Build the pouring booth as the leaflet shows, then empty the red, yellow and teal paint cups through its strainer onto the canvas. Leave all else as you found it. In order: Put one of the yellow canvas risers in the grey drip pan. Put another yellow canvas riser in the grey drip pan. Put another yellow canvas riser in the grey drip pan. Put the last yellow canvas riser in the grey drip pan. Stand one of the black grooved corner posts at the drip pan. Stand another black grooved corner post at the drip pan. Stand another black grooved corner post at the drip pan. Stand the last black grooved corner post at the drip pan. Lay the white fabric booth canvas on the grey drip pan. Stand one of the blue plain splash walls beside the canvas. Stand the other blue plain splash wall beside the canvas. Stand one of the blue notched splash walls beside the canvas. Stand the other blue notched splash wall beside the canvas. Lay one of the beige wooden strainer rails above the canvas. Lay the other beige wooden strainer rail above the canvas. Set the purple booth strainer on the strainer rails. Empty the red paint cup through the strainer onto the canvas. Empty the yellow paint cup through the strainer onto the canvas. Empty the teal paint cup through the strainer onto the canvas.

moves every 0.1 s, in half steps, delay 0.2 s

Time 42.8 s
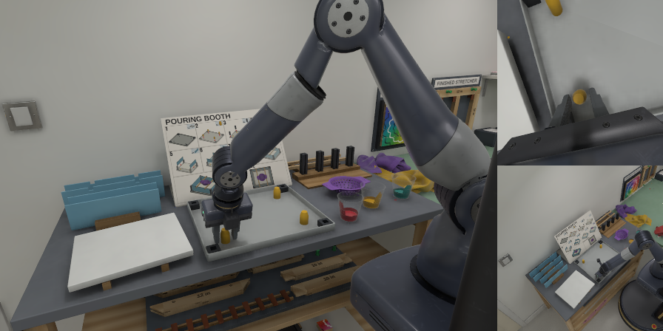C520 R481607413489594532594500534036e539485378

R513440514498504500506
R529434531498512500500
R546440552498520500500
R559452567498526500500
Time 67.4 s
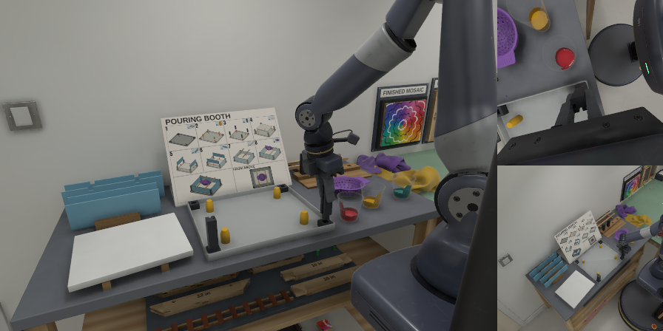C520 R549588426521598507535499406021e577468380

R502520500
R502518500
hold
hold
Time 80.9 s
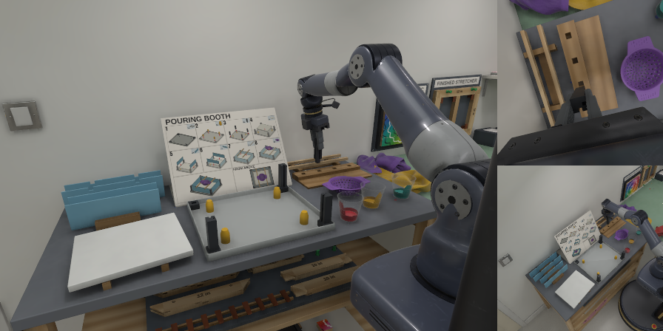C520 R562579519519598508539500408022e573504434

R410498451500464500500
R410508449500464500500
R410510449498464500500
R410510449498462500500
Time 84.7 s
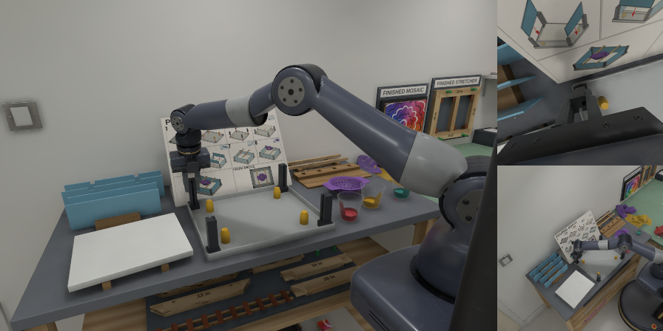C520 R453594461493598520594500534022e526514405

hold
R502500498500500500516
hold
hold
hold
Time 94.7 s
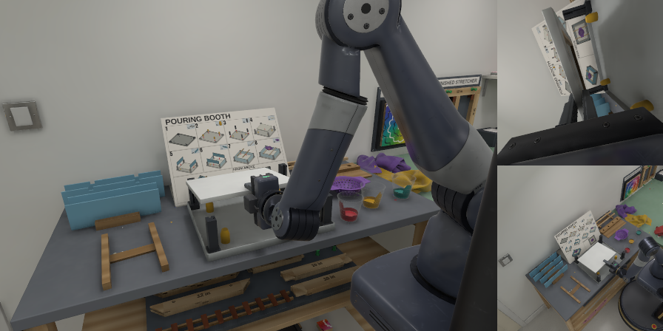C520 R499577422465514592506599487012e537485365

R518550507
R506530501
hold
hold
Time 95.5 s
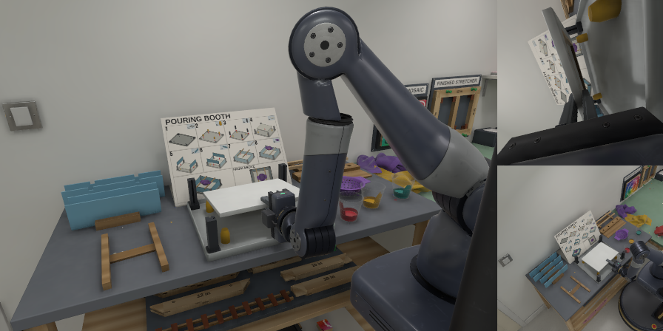C520 R507588426466514593506599487012e527495370

R501514504
hold
hold
R502498500
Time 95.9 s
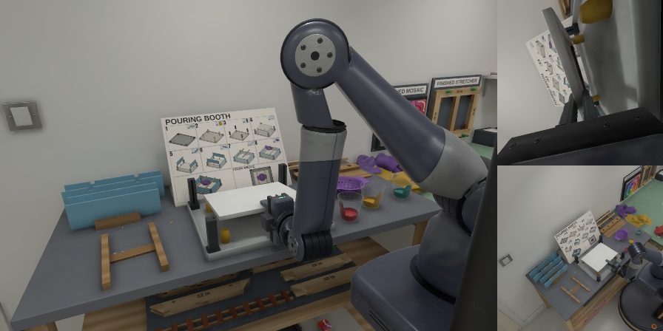C520 R507592427467514593505599487012e524498372

hold
R502498500500500500540
R502498502500500500540
R502498502500500500540
R502500500500500500540
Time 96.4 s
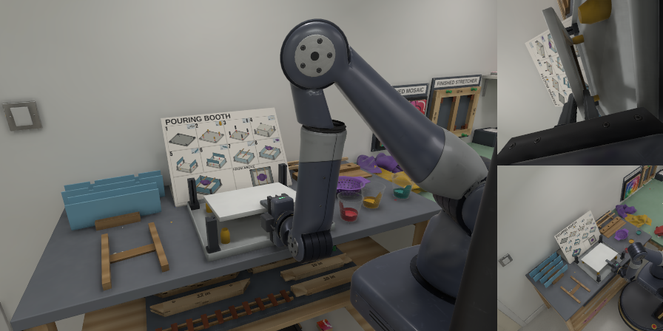C520 R507591427467514593505599487019e524498372

R502500500500500500540
R502500500500500500538
hold
R502498500
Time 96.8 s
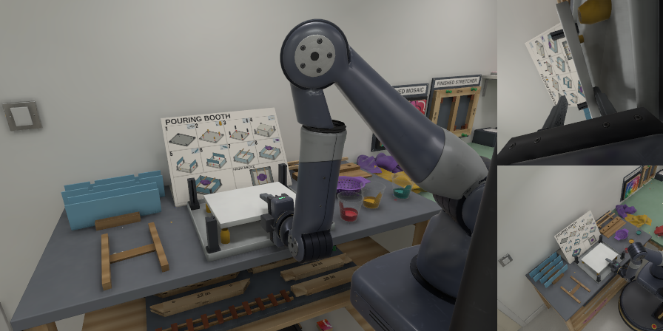C520 R507592427467514593506599487055e524498372

hold
hold
R502500502
R501508504489500496500
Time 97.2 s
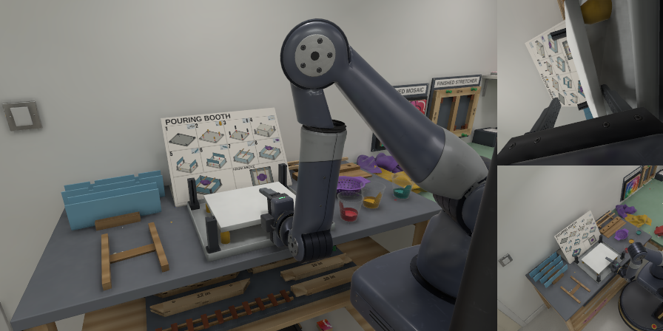C520 R507592427467514593506599487080e524498372

R502514500478500492500
R510502478482500493500
R517490456
R519484445
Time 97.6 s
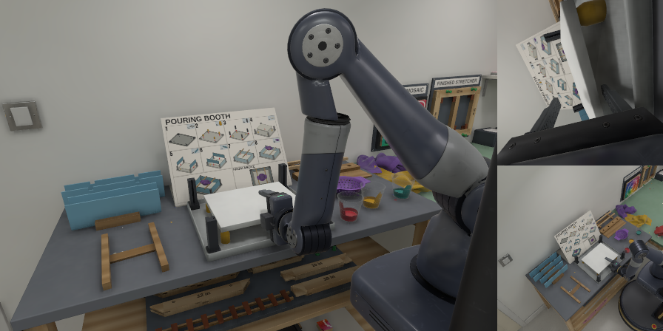C520 R507593427468524591509597477080e527495372

R521484445
R526486437
R528488429
R523492436
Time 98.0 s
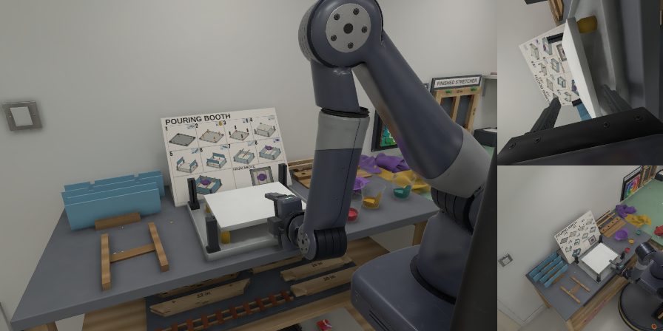C520 R511590414468526591510597476080e531491362

R520498451
R511500475
hold
hold
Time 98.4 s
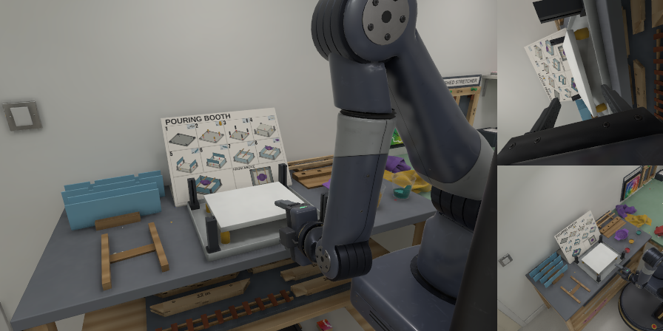C520 R516589402468525591510597476080e534489348

hold
hold
B500502500
B500507500
B500515500
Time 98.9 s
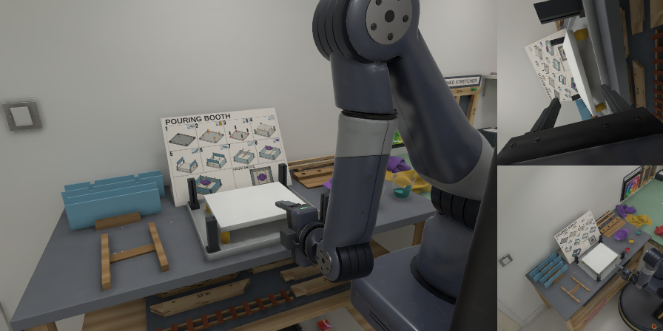C520 R516589402468526591510597476080e534489347

B500524500
R500500500 B500532500
B500539500
B500545500
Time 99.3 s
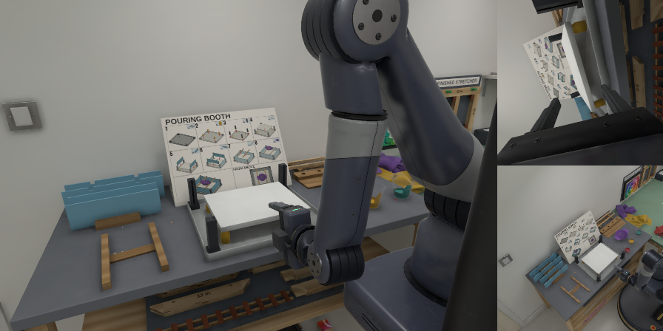C520 R510589400468526591509597476080e528489345

B500551500
B501557499
B501561499
B500565500
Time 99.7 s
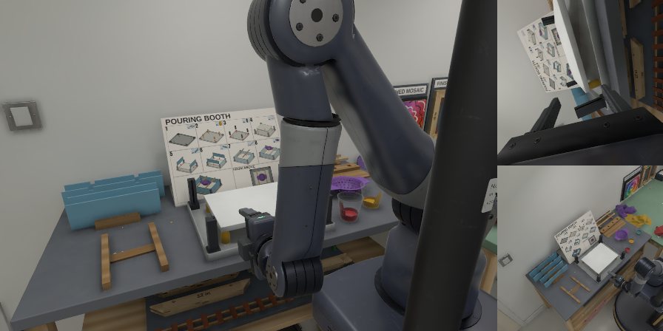C520 R492589393468526591510597476080e510489339

B500567500
B500570500
B500571500
B500572500
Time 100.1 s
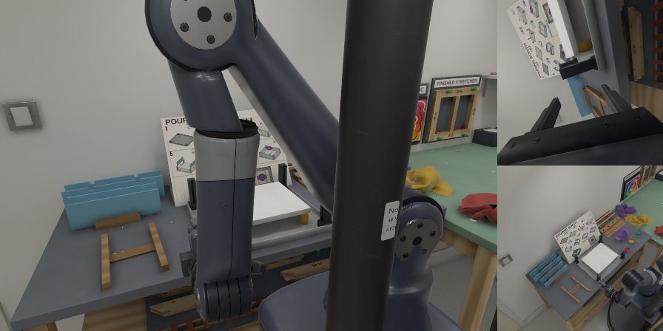C520 R466589383468525591509597476080e484489329

B501569500
B501567500
B500564499
B500561499
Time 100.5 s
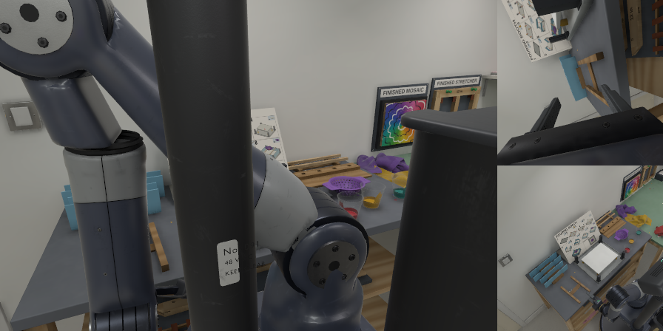C520 R436589373468525591510597476080e455489318

B500557500
B500551500
B500544500
B500539500
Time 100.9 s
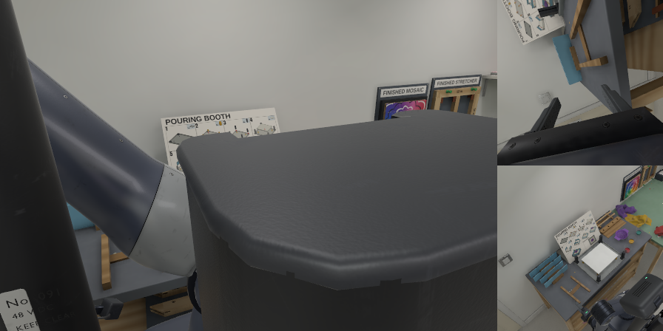C520 R411589363468526591510597476080e430489309

B500531500
B500524500
B500515500
B500508500
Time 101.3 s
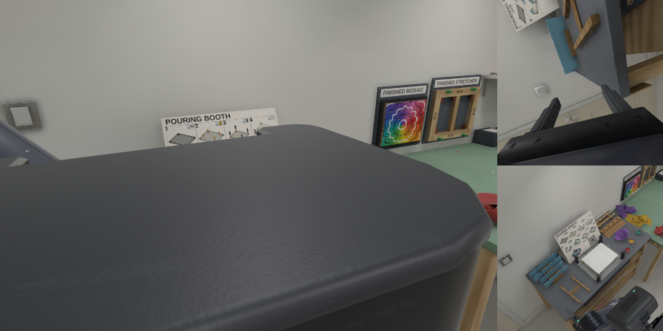C520 R395589358468526591510597476080e413489303

hold
hold
hold
hold
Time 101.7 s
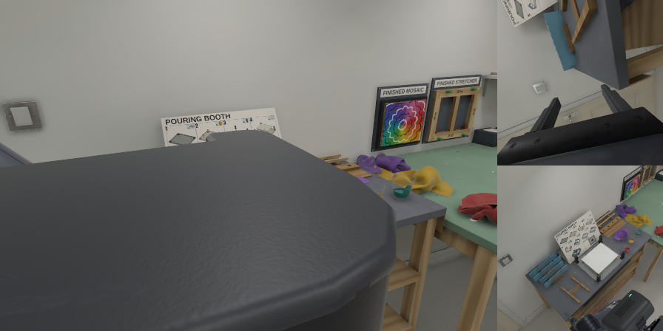C520 R391589356468525591509597476080e409489302

R496476501498500500500
R486460501494498501500
R460480502481494506500
R429512505471492510500
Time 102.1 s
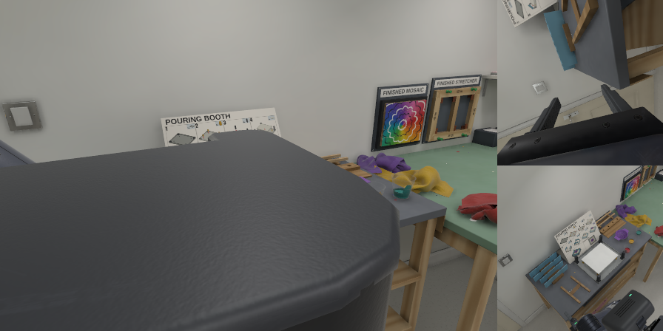C520 R391587356468526591510597476080e412487303

R414528508468490511500
R409530507466486511500
R410528509466484511500
R407526513466482511460
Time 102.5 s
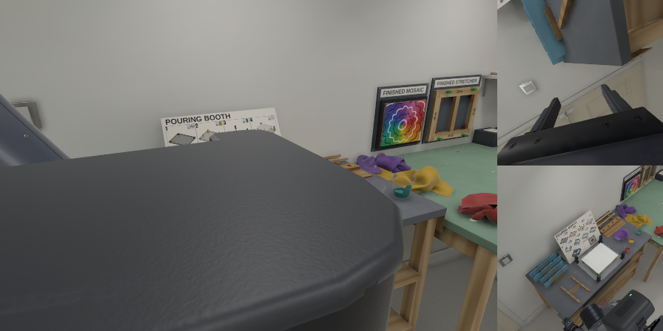C520 R377588357462540583506591459080e418481310

R408520519467482509460
R407516525467482509460
R409510533467478507460
R417504544468476505500
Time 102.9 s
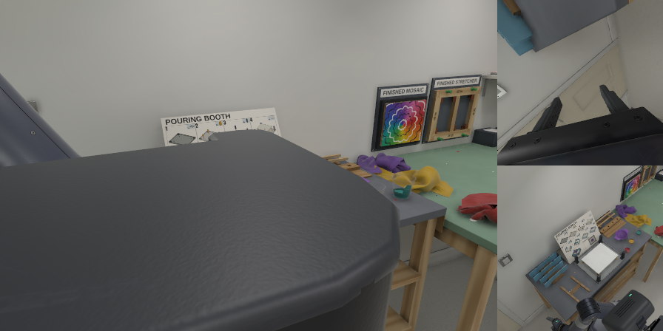C520 R357593360449555566505578438070e417482319

R434496557471476500500
R449490570474478495500
R472488581476478493500
R494486587479480488500
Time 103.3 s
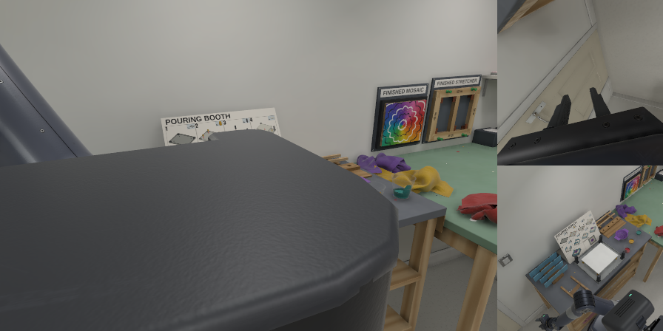C520 R339595369439567543515562423034e417483332

R516486595484484483500
R535486597488488480500
R552488593490492480500
R564488589491494477500
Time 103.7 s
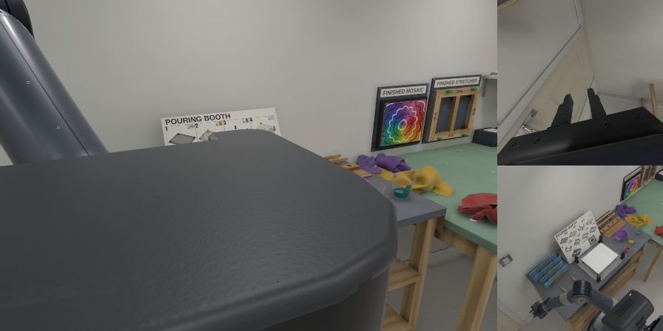C520 R336592389441577523531548418030e420485345

R573488585491498477500
R578488580493500477500
R583486575495502477500
R587486572495504477500
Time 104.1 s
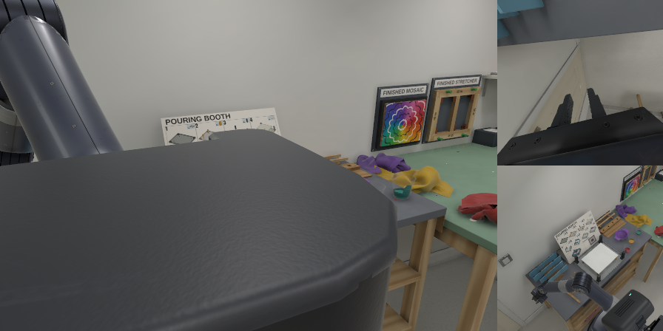C520 R349590408454587514542535416030e426486356

R590484567493506475500
R595482564493508475500
R598480557495508477500
R599480555495510477500
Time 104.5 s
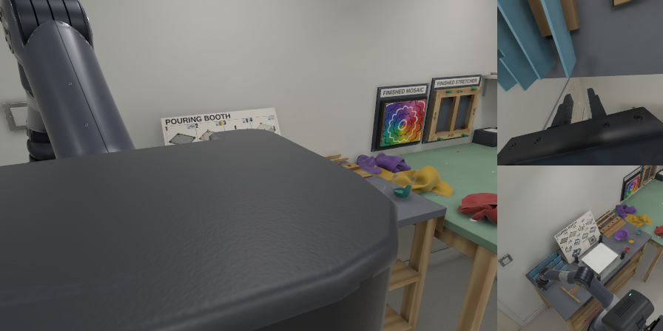C520 R367587425470595510545523414030e431487363

R600478551495510477500
R597480545495510477500
R578492533496510482500
R549510518498508488500
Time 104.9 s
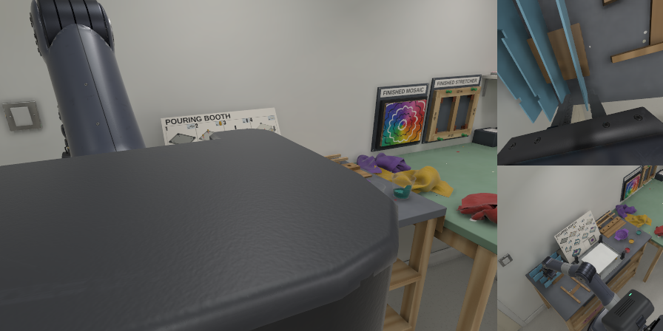C520 R389583437488599507542511410030e437488368

R524512507
R508504500500500498500
R502498498
hold
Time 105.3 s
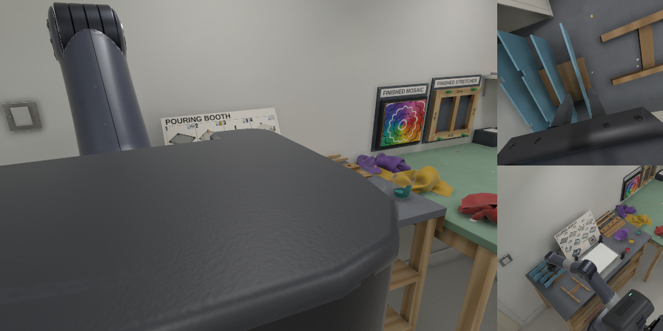C520 R400584442498600505537505407030e439490371

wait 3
R502498498
hold
hold
R503514495
R503530495
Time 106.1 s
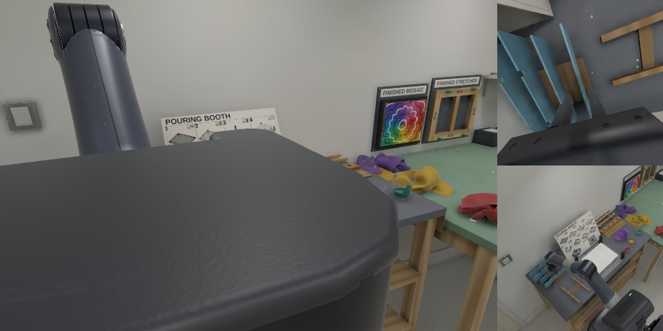C520 R400584442498600505538505408030e439490371

R503540495
R504542497
R502538500
R502530500
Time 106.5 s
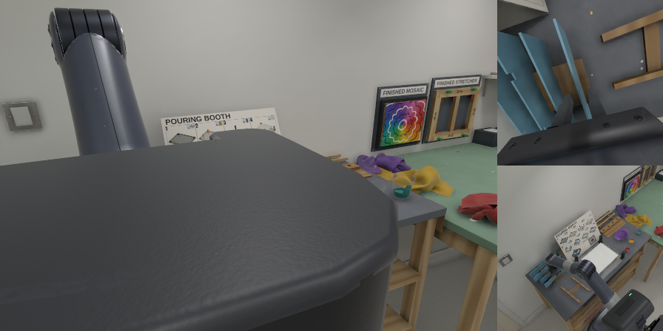C520 R401590441498600505538505408030e438491372

R502516498
hold
hold
R502496500500500500470
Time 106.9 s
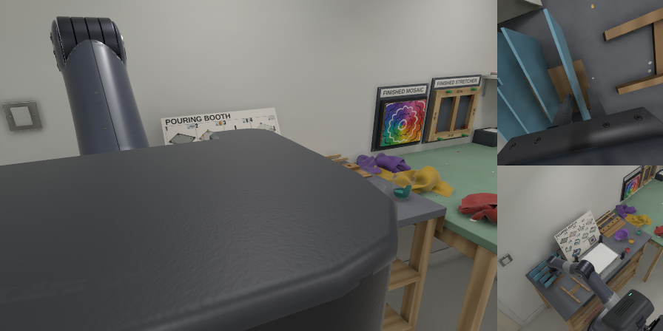C520 R401596441498600505538505408030e437493375

hold
hold
hold
hold
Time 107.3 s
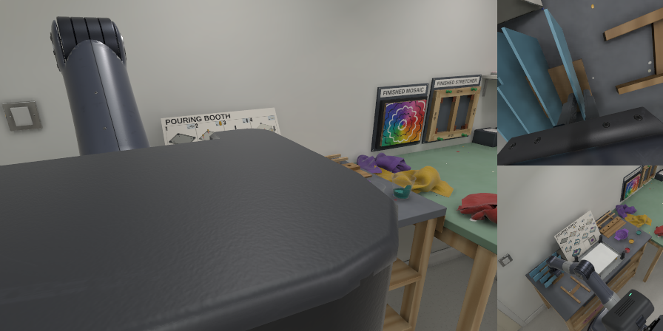C520 R401596441498600505538505408012e437494375

hold
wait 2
R504474497
R508448498
R524430505500492500500
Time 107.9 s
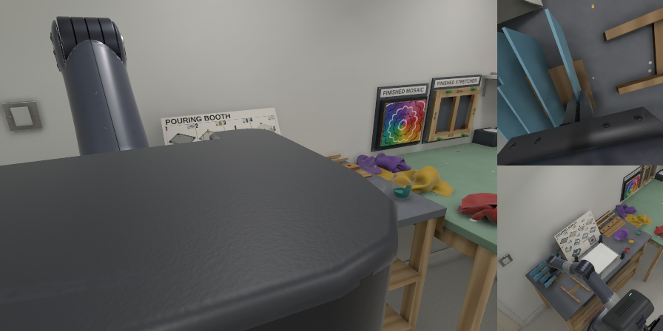C520 R401596441498600505538505408003e437494375

R544430513500484500500
R566440523500478498500
R584452531500472498500
R593460536500468498500
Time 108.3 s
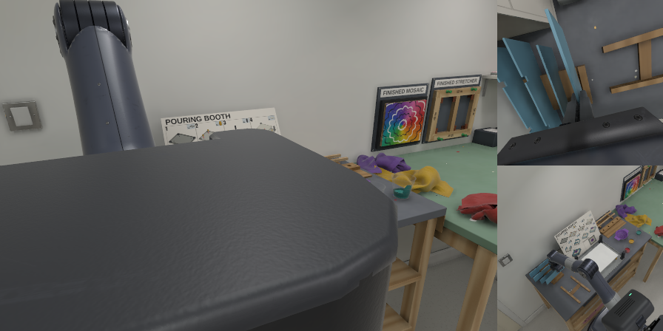C520 R407582443498600505545505411003e441489371

R595464535500466498500
R595466533500466498500
R596468531500468498500
R599472526500468498500
